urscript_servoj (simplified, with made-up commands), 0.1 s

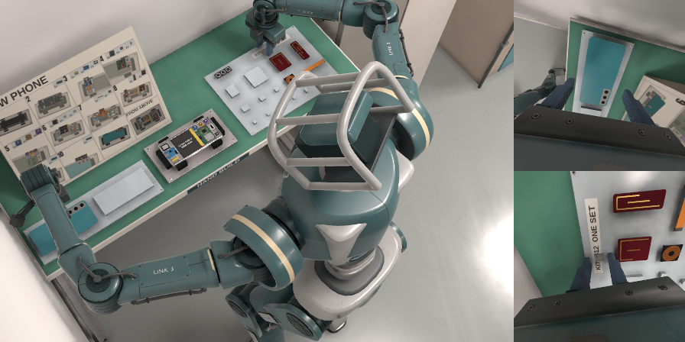R joints 79 47 -90 76 -96 81 -60, 538 -317 22, -1 -1 -100, -100 1 1, 30. L joints 86 61 -91 76 -91 85 -84, 509 432 76, 0 0 -100, 99 -16 0, 88. Torso joints 416. Base. Camera -268 618 1725, 29 -34 -90, -71 -70 4
right: servoj([1.3781, 0.8179, -1.5703, 1.3222, -1.6711, 1.4179, -1.0478])
right: rq_move(185)
left: servoj([1.4967, 1.0710, -1.5917, 1.3351, -1.5847, 1.4793, -1.4624])
left: rq_move(52)
set_torso([0.416])
set_base([0.000, 0.000, 0.0000])

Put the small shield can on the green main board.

right: servoj([1.3744, 0.8165, -1.5709, 1.3194, -1.6724, 1.4142, -1.0402])
right: rq_move(195)
